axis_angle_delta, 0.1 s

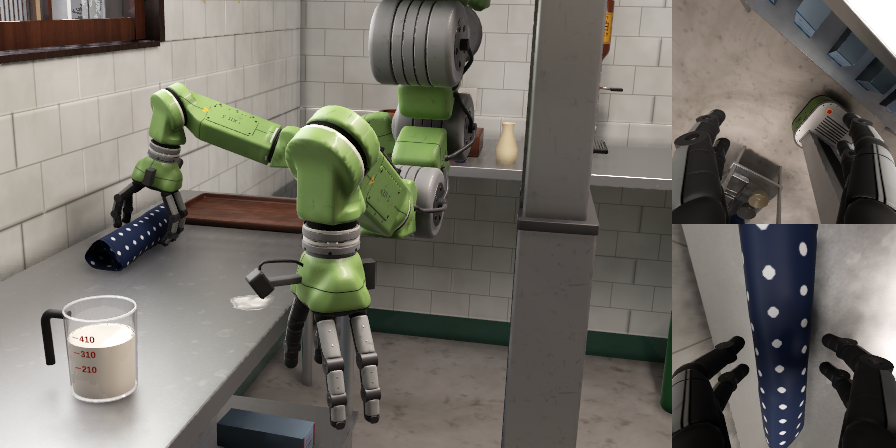R 658 -145 41, 27 0 -96, -96 0 -27, 86, tips 18 -52 147, 18 51 147, -18 51 147, -18 -51 146. L 122 520 84, 0 0 -100, 57 -82 0, 126, tips 18 74 147, 18 -74 147, -18 -74 147, -18 74 147. Base. Camera -72 1331 484, 22 -94 -26, -97 -23 2

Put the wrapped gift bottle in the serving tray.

right position: 0.4 0.0 -1.2; rotation: -0.10 -0.99 0.13 0.2; gripper: 8.7; thumb: 0.0 0.0 0.0; index: 0.0 0.0 0.0; middle: 0.0 0.0 0.0; ring: 0.0 0.0 0.1
left position: 0.0 0.0 0.0
base: 0.0 0.0 0.0
